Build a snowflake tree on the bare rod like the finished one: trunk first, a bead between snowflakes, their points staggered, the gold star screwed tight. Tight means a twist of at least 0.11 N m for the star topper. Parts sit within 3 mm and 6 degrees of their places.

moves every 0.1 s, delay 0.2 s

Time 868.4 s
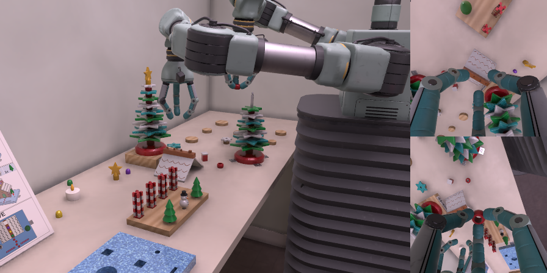C518 R530543506495599509507509401017t500483647i515508646m486507647e561490567 L486562495500600500419500441034t500525647i521488647m478487646e504513432

B501499431
B501500437
B501500444
B500500451
B501499458
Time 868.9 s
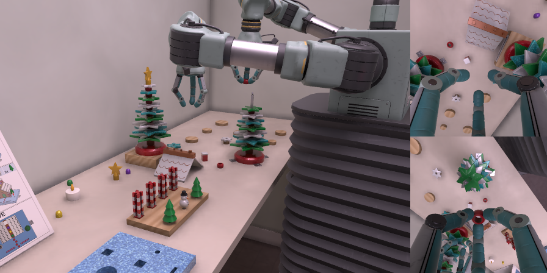C518 R540543530497599510481509402017t500483647i514508646m486507647e585490581 L495562531500600500407500464034t500525647i521488647m478487646e496513464

B501499466
B500500476
B500500485
hold
hold
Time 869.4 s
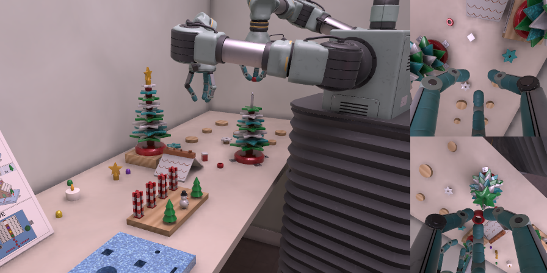C518 R547543541498599510469509405017t500483647i514508646m486507647e597490585 L503563548500600500403500476034t500525647i521488647m478487646e495513479

hold
hold
hold
R500504497 L497505502500502500500t500504500i504498500m497498500
R498510495500499500500 L491513506500507500500t500508500i507496500m493496500
